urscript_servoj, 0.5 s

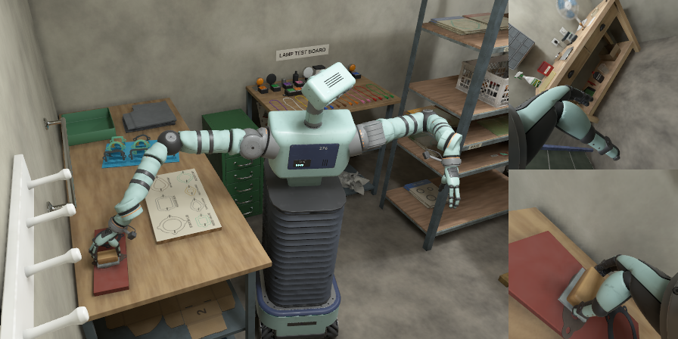R joints 26 102 -46 71 -123 57 -116, 401 -753 45, 0 0 -100, 20 -98 0, 59, tips 13 4 105, 18 75 105, 4 76 105. L joints -49 70 71 133 109 -77 38, 321 458 178, 0 0 -100, -100 0 0, 81, tips 13 10 103, 18 -89 104, 3 -89 105. Torso joints 168. Base. Camera 1547 -346 1126, -84 7 -54, 8 100 1
servoj([0.4602, 1.7732, -0.7959, 1.2367, -2.1430, 0.9930, -2.0241]) # right
rq_move(67) # right
set_thumb([0.013, 0.004, 0.105]) # right
set_index([0.018, 0.075, 0.105]) # right
set_middle([0.004, 0.076, 0.105]) # right
servoj([-0.8540, 1.2264, 1.2347, 2.3225, 1.8956, -1.3376, 0.6654]) # left
rq_move(0) # left
set_thumb([0.013, 0.010, 0.103]) # left
set_index([0.018, -0.089, 0.104]) # left
set_middle([0.003, -0.089, 0.105]) # left
set_torso([0.168])
set_base([0.000, 0.000, 0.0000])

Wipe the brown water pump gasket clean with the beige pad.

servoj([0.4276, 1.8380, -0.7963, 1.3640, -2.1643, 1.0006, -1.9188]) # right
rq_move(115) # right
set_thumb([0.016, 0.047, 0.094]) # right
set_index([0.017, 0.045, 0.100]) # right
set_middle([0.004, 0.060, 0.102]) # right
servoj([-0.8538, 1.2268, 1.2355, 2.3223, 1.8964, -1.3379, 0.6658]) # left
